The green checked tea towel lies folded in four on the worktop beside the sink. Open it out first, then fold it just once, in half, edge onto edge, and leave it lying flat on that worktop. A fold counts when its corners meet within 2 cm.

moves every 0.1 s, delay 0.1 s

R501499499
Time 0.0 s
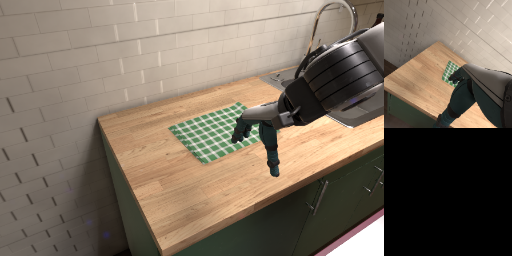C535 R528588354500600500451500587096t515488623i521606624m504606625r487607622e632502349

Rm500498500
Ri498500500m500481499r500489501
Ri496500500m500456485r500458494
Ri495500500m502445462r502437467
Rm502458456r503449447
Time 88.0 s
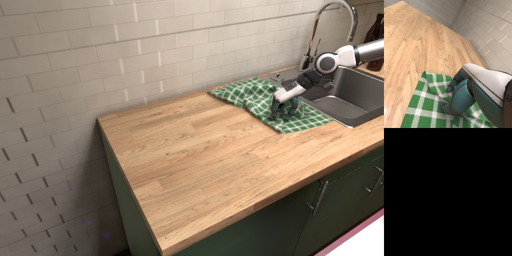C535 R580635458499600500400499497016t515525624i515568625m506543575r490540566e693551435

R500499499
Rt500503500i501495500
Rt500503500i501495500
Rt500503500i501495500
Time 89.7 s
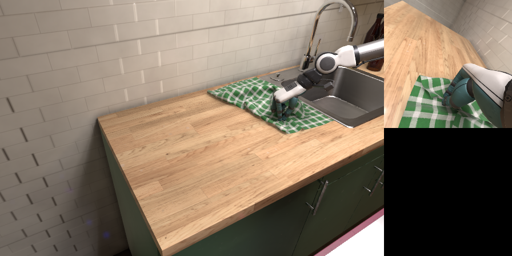C535 R580635458499600500400499497000t514537625i517552626m506544574r490540566e693551435

Rm500500497r500500497
R499498499m500500497r500500497
R499493498t503523491i504480491m500500497
R498487496m500500497r500500497
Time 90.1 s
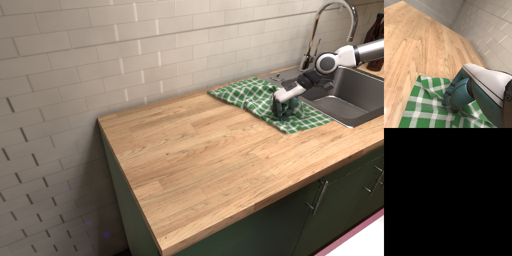C535 R580635458499600500400499497000t514537626i517551625m506544570r490540562e693551435

R494481491m500500497
R488477486m500500497r500501497
R487477484m500500497r500501497
R490482487m500500497
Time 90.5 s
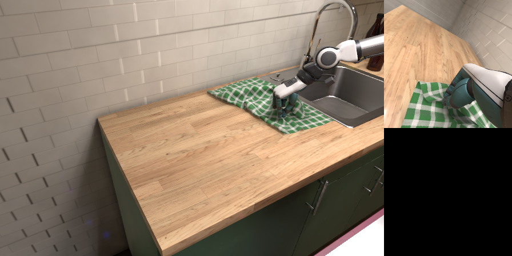C535 R577628456499600500400499497000t514537625i517552626m506544566r490541559e691547433

R494489492m500501498r500501498
R497495496m500501498
Rm500501499r500502499
hold
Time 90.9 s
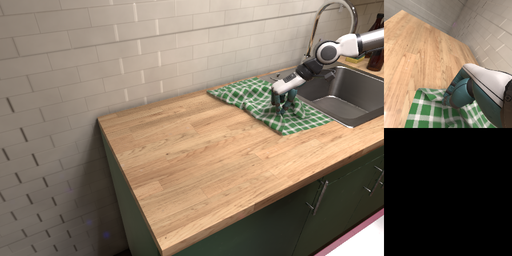C535 R574623452499600500400499497000t514537625i517552626m506545563r490542556e689543431

hold
R492497493500499500500
R482495487500498500500e485498505
R472494481501497499500e476495506
R467495478501496499500e470492505
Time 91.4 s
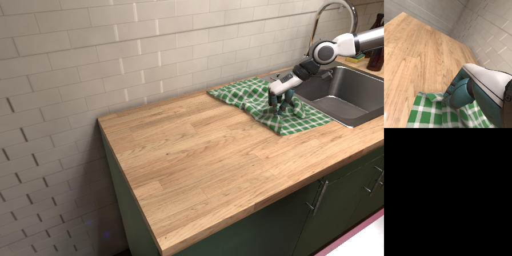C535 R570623449500600500400500495000t514537625i517552626m506545563r490544556e687542432

R466497475500496500500e468492504
R468501473500496500500e469494504
R472505471500496500500e471495503
R475508470500495500500
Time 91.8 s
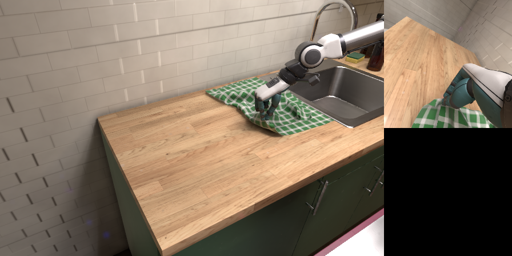C535 R556623439501600500401501489000t514537625i517552626m506545563r490544556e674539433

R479509468500495501500
R483508466500495501500
R487506463500496500500
R489504462500496500500
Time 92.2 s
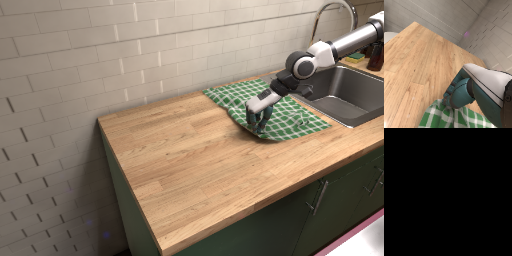C535 R548627426500600500402500482000t514537625i517552626m506545563r490544556e663537433

R492503462500496499500
R494503464501495498500
R495502464501495496500
R496502466501495495500
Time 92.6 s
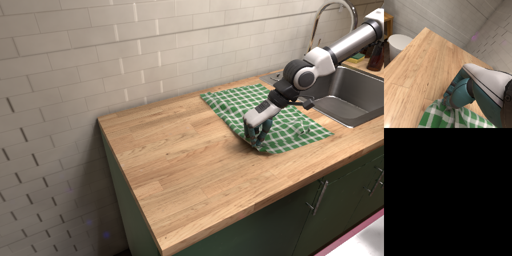C535 R545628411502600501403502476000t514537625i517552626m506545563r490544556e654531428

R497501471501496495500
R498500478501497497500
R499499486500498498500
hold
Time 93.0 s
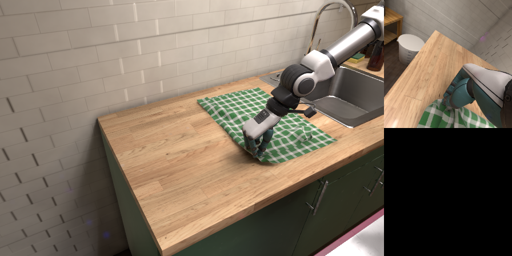C535 R544629400508600502405508471000t514537625i517552626m506545563r490544556e647527424

R500499499
hold
hold
R499502497500499501500
R497507495500498502500
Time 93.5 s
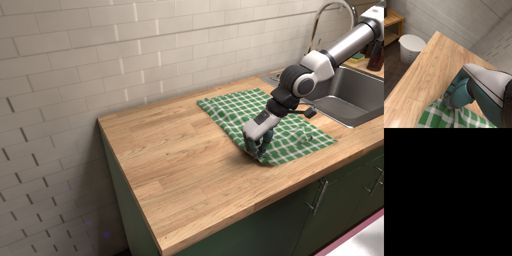C535 R544629400508600502405508470000t514537625i517552626m506545563r490544556e646527424

R496509493500498502500
R496508493500498502500
R498505496
hold
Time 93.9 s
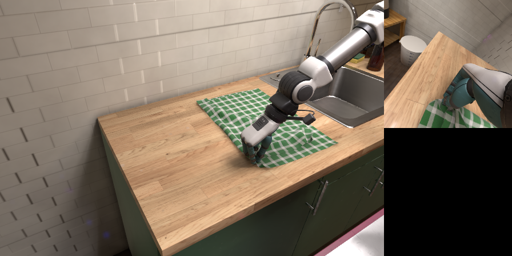C535 R543633398505600502406506467000t514537625i517552626m506545563r490544556e643527424

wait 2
Rt502518493i503484493m500500501r500499501
Rt501505497i500498498m500499505r500498505
Rt501494499i499510500m500499509r500497509
Rt501491500i499513500m500501508r500499507
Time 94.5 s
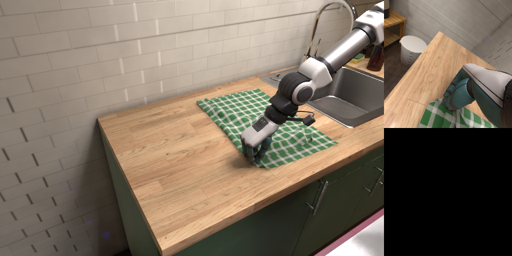C535 R543633398505600502406506467000t514537624i516553625m506544566r490542559e643528424

Rt500489500i498515500m500500507r500499505
Rt500494500i499507500r500500503
Rt500498500m500499501
Ri500499500m500499500r500500501
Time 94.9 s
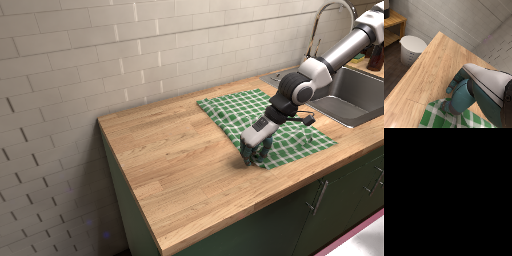C535 R543633398505600502406506467012t515528624i515566625m507544574r490541566e643528424

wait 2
R499488497t500497500i500504500
R500476496e513501503
R507469502500501500500t500497500e525500502
R518468511500503499500e535499500
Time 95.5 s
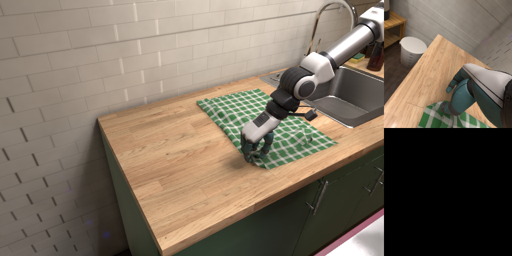C535 R543628397505600502406506467015t515525625i515569625m507543574r490540566e645527424

R530474520500504498500
R538483526500505498500
R543487530500506498500
R544488531501506498500
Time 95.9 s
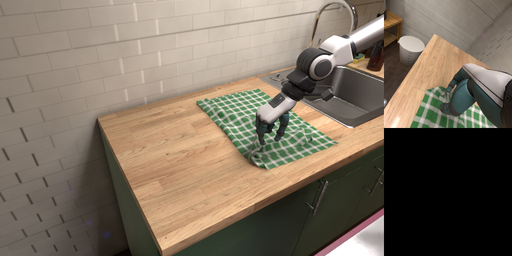C535 R556618406507600502404507474017t515525625i515569625m507543574r490540566e662527424

R544491532501507497500
R543494531500507497500e545508492
R545499530500508497500e544510491
R545503530501508498500
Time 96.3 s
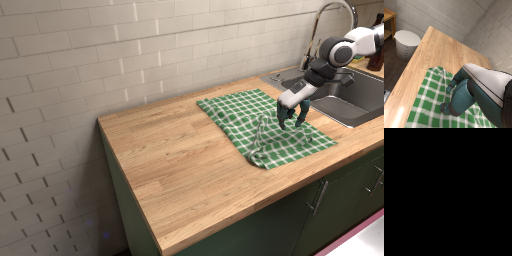C535 R575615420510599501402510483017t515525625i515569625m507543574r490540566e683529420

R543506528501508498500
R539506525500508498500
R531505520500507498500
R522503514501505498500
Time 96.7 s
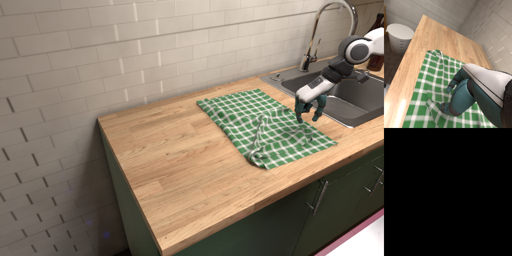C535 R592618432513599500401513495017t515525625i515569625m507543574r490540566e699533415

R511501506
hold
R500499499
hold
R500500498t500502500
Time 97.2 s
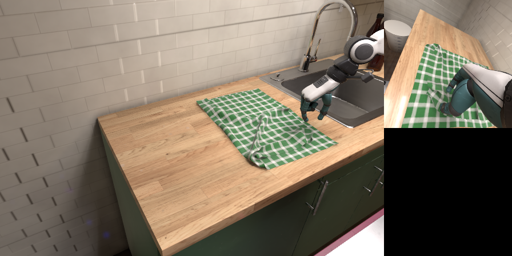C535 R597619435514599500401514498017t515525625i515569625m507543574r490540566e703533413

R502507495500498503500t500506499i500496499m500500499r500500499
R504515492500497507500t500502500i500498500m499500500r500499500
R505521490499496510500t500505499i500496499r500500499
R505522489499495510500t501508498i501493498m500500497r500500497
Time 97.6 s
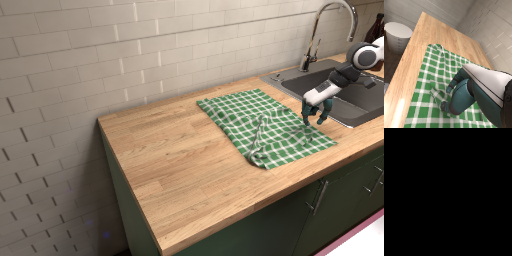C535 R598624433508600500400508495012t515528624i515567625m506543574r490540566e706536414

R503520491500497507500t500498500i500501500m500500501r500500501e515523509
R501516495r500500501e505512507
R500514497i499504502r500500502e498504506
R500512499500499500500e497502505
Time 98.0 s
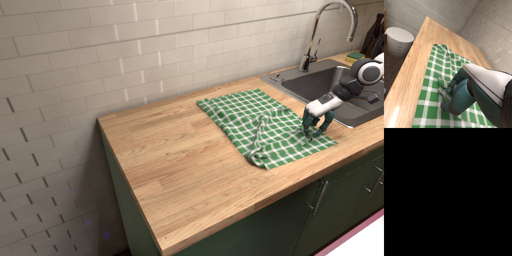C535 R598632430500600500400500492012t515528624i516567625m506543574r490540566e712544417

R500507498
hold
hold
R500499499
hold
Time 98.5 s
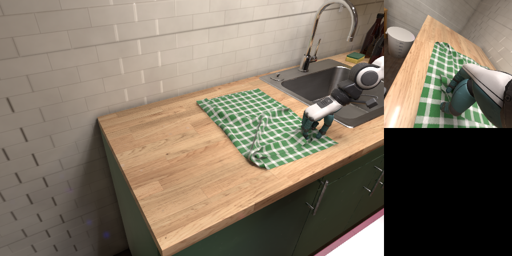C535 R599635430500600500400500491014t515526624i515568626m506543575r490540566e711545418

Ri500499499
Rt500505500i500493499
Ri500494500
Ri500496500
Rt500503500i500495500
Rt500503500i501494500
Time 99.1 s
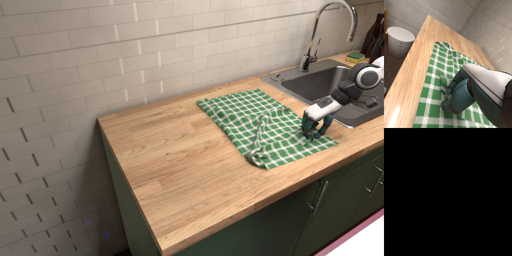C535 R599635430500600500400500491007t515531624i515563626m506543575r490540566e711545418

Rt500503500
Rt500504500i501494500
Rt500504500i501494500
Rt500504500i501494499
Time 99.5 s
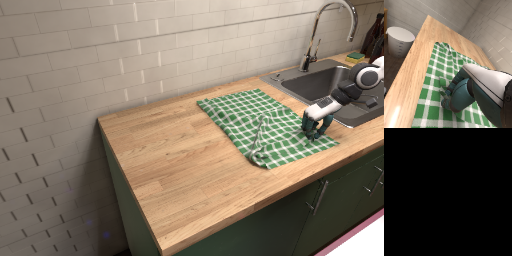C535 R599635430500600500400500491001t515534624i516557626m506543575r490540566e711545418

Rt500504500i501493499
Rt500504500i501494498
Rt500504500
Rt500506500
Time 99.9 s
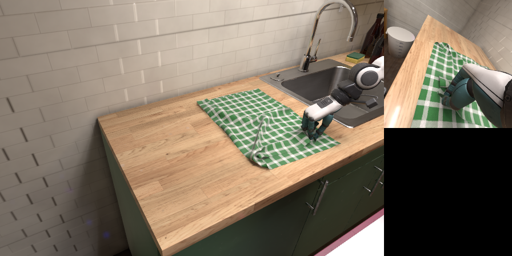C535 R599635430500600500400500491000t515537625i517552626m506543575r490540566e711545418

Rt500507500i499500500
Rt500506499i500499500
Rt501510496i501492497m500500499r500500499
Rt502516493i503484494m500500497r500500497
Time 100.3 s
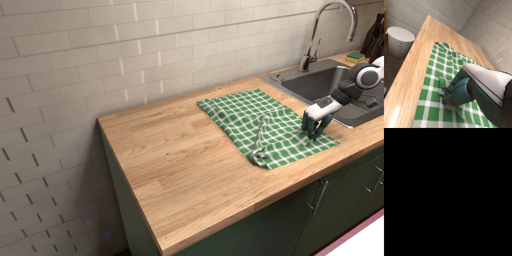C535 R599635430500600500400500491000t514540626i516554626m506543575r490540566e711545418

Rt502520492i503480492
Ri503481492m500500497r500500497
Rm500500497r500500497
R499496499i501482492m500500497
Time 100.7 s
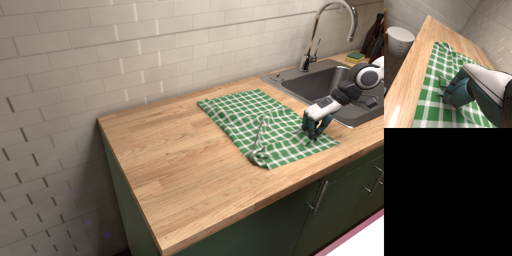C535 R599635430500600500400500491000t515541625i519551626m506543572r490540563e711545418

R500492499m500500497r500500497
R501487498500501497500m500500497r500501497
R504484497501502493500m500500497
R505483497501503490500m500500497r500501497
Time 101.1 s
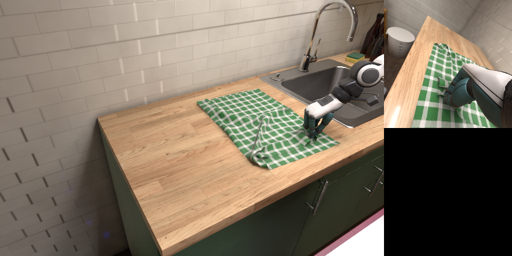C535 R599632430501600500400501491000t514542624i517551626m506543568r490541559e711544417

R505485498501502490500m501500497r500501498
R504489499500502493500
Rm500501498r500501499
R500498499500500499500r500501499
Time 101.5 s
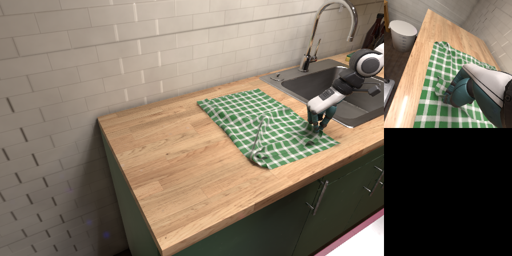C535 R601627430513599501401513494000t514542624i517552626m507543564r490542557e707535412

Rm500501499
Rm500501499
R501498498
R509498496500501498500
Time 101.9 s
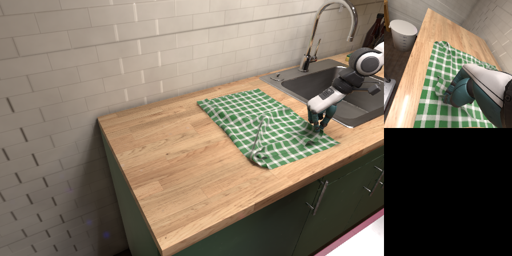C535 R601627430514599500401514494000t514542624i517552626m507545563r490543556e706535412

R519499493500503495500
R523502492499503493500
R523507491498502492500
R520510493496501493500
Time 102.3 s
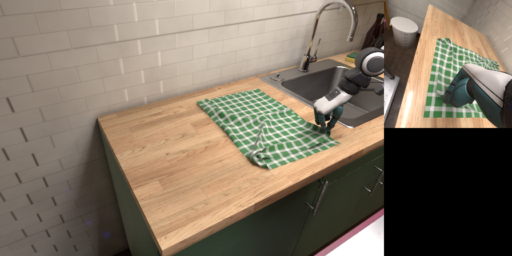C535 R608627428520598499402520497000t514542624i517552626m506545562r490543556e708533407

R516511494496500494500
R510508496497499496500
hold
hold
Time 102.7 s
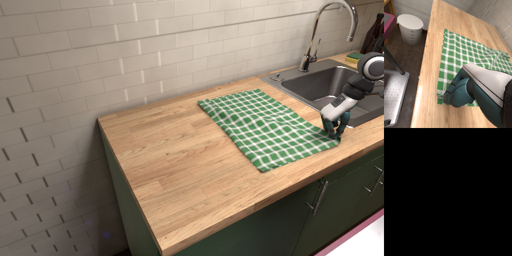C535 R615632426528596494404527496000t514542624i517552626m506545562r490543556e709533407

hold
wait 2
R502501501497501500500
R504503504495501500500
R504503503496500500500
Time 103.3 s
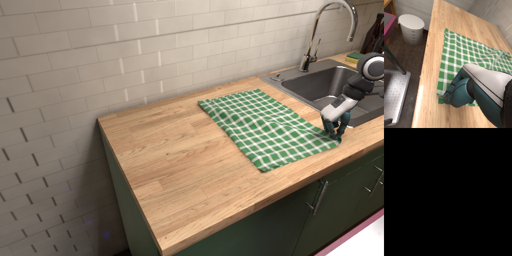C535 R616632426528596493404528496000t514542624i517552626m506545562r490543556e710534408

hold
hold
hold
Rt503516493i503484493m500500501r500500501
Rt502506497i501494497m500499505r500499504
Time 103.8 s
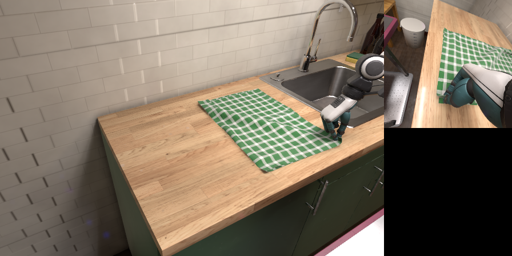C535 R617633427528595489404528495000t514542624i517552626m506545562r490543556e711537410

Rt501493500i499507500m500499509r500499506
Rt501488500i498512500m500499510r500498508
Rt502487500i498514500m500498505r500498507
Rt501492500i499509500m500500503
